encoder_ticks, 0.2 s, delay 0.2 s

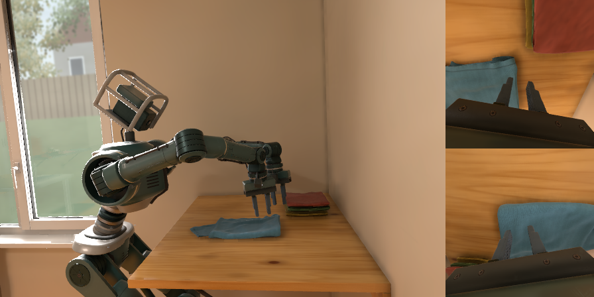R joints 111 13 -115 79 -67 69 -47, 525 -28 85, 8 7 -99, -96 -27 -10, 33. L joints 95 23 -92 68 94 -83 -60, 587 107 84, 10 -11 -99, 96 -26 12, 29. Torso joints 266. Base. Camera 579 -1209 451, -16 98 -11, 99 15 -6
3309,2196,734,2948,1283,2835,1514,33,3125,2306,996,2827,3123,1109,1368,29,266,0,0,2048

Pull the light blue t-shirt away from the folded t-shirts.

3326,2196,756,3061,1269,2836,1452,33,3125,2319,990,2823,3142,1108,1178,29,267,0,0,2048
